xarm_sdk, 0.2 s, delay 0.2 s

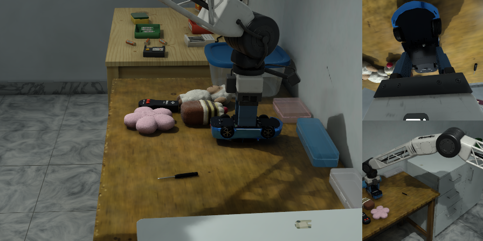R 503 1068 60, 0 0 -100, 66 -75 0, 56. Camera 1141 95 532, -60 70 -39, 76 65 1
arm.set_servo_cartesian([503.3, 1068.2, 60.4, -180.0, 0.3, 41.1])
arm.set_gripper_position(506)

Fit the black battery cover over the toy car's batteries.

arm.set_servo_cartesian([503.2, 1068.2, 54.0, -180.0, 0.3, 41.1])
arm.set_gripper_position(597)
